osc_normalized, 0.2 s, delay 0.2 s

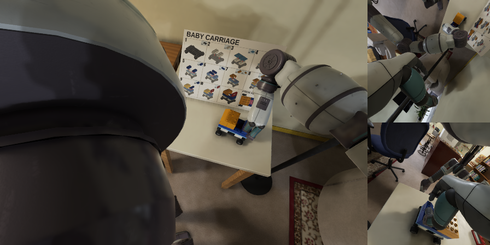R 483 226 852, -5 -4 -100, -75 -66 6, 13, tips 24 35 133, 26 81 136, 9 55 79. L 613 270 1408, 90 -3 -44, 36 63 69, 53, tips 22 -8 153, 21 -108 154, 9 -54 93. Base. Head 67 62. Camera 130 60 1444, 18 44 -88, 92 -38 0

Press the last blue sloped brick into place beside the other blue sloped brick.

[0.001, 0.001, 0.062, 0.000, 0.000, 0.000, 0.79, 0.000, 0.000, 0.000, 0.000, 0.000, 0.000, 0.000, 0.010, 0.027, 0.000, 0.000, 0.000, 0.000, 0.000, 0.000, 0.10, 0.000, 0.000, 0.000, 0.000, 0.000, 0.000, 0.000, 0.000, 0.000, 0.000, 0.000, 0.000, 0.000, 0.000]
